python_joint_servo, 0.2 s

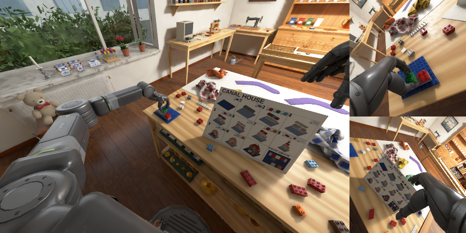R joints 118 47 -75 103 -93 94 -133, 469 -182 434, 0 0 -100, 99 17 0, 96, tips 15 -12 123, 21 106 124, 4 106 125, -13 107 122, -28 104 102. L joints 72 55 -77 73 79 -46 0, 606 362 72, 0 0 -100, -95 30 0, 25, tips 14 -24 124, 24 -64 126, 7 -65 125, -11 -43 56, -22 -41 51. Torso joints 280. Base. Head 25 42. Camera 93 36 594, 64 31 -70, 42 -91 -2
right.servo_j([2.053, 0.813, -1.303, 1.793, -1.623, 1.632, -2.322])
right.gripper.move(0.096)
right.move_thumb(0.015, -0.012, 0.123)
right.move_index(0.021, 0.106, 0.124)
right.move_middle(0.004, 0.106, 0.125)
right.move_ring(-0.013, 0.107, 0.122)
right.move_little(-0.028, 0.104, 0.102)
left.servo_j([1.259, 0.953, -1.342, 1.275, 1.387, -0.799, 0.002])
left.gripper.move(0.025)
left.move_thumb(0.014, -0.024, 0.124)
left.move_index(0.024, -0.064, 0.126)
left.move_middle(0.007, -0.065, 0.125)
left.move_ring(-0.011, -0.043, 0.056)
left.move_little(-0.022, -0.041, 0.051)
torso.move(0.280)
base.move(0.000, 0.000, 0.000)
head.move(0.431, 0.733)

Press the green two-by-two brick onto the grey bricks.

left.servo_j([1.235, 0.953, -1.341, 1.276, 1.387, -0.774, 0.002])
left.gripper.move(0.010)
left.move_thumb(0.018, -0.061, 0.110)
left.move_index(0.021, -0.044, 0.118)
left.move_middle(0.005, -0.048, 0.118)
left.move_ring(-0.011, -0.043, 0.055)
left.move_little(-0.021, -0.041, 0.052)
